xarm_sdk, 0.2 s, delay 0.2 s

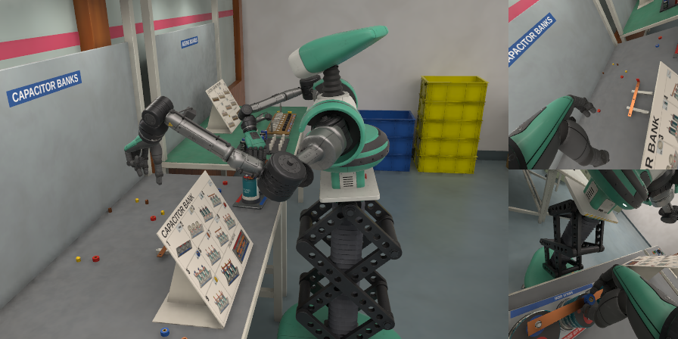R 323 -247 140, 1 1 -100, -55 83 0, 12, tips 17 28 124, 15 66 125, 7 44 70, -10 41 62, -22 41 56. L 519 418 345, 0 0 -100, -76 65 -1, 73, tips 15 -3 125, 24 -91 126, 6 -91 125, -10 -40 66, -21 -39 59. Base. Camera 58 1493 784, 15 -92 -36, -99 -15 -3
right.set_servo_cartesian([323.0, -246.9, 139.5, -179.9, 0.7, -146.4])
right.set_gripper_position(104)
right.move_thumb(16.7, 28.3, 124.3)
right.move_index(15.3, 65.7, 125.2)
right.move_middle(6.8, 44.5, 69.7)
right.move_ring(-9.7, 41.4, 62.2)
right.move_little(-21.7, 40.7, 55.5)
left.set_servo_cartesian([518.8, 418.1, 345.0, -179.7, -0.1, -130.3])
left.set_gripper_position(646)
left.move_thumb(14.9, -2.9, 124.7)
left.move_index(24.1, -90.7, 125.6)
left.move_middle(5.9, -90.9, 125.5)
left.move_ring(-9.8, -40.5, 65.9)
left.move_little(-21.1, -39.5, 58.9)
base.move(0.0, 0.0, 0.0)

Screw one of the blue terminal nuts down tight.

right.set_servo_cartesian([323.1, -246.7, 139.7, -179.9, 0.7, -146.4])
right.set_gripper_position(40)
right.move_thumb(0.0, 33.8, 123.9)
right.move_index(30.1, 60.0, 124.8)
right.move_middle(6.7, 44.4, 68.9)
right.move_ring(-9.8, 41.4, 62.4)
right.move_little(-21.2, 40.7, 55.1)
left.set_servo_cartesian([519.1, 418.2, 344.8, -179.7, -0.1, -130.3])
left.set_gripper_position(645)
left.move_thumb(15.0, -3.1, 124.7)
left.move_middle(5.9, -91.0, 125.5)
left.move_ring(-9.9, -40.5, 65.9)
left.move_little(-21.6, -39.5, 58.3)
base.move(0.0, -0.1, 0.0)
